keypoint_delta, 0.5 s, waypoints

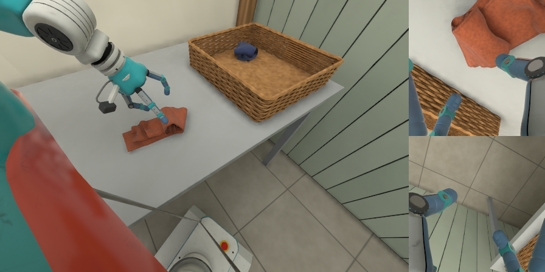R 388 123 43, 1 100 0, -25 0 97, 60, tips 0 -37 124, 96 0 109, 0 36 123, -92 0 112. L -136 273 321, 38 90 22, -80 44 -42, 57, tips 0 35 123, 95 0 110, 0 -35 123, -96 0 108. Base. Head 37 54. Camera 383, 0 81 58, 100 0 0

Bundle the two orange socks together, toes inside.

R501501501499500505502500496i500500500m500500500r496500496 L584505543401495455434554458t500504500i502500498m500495500r500500500
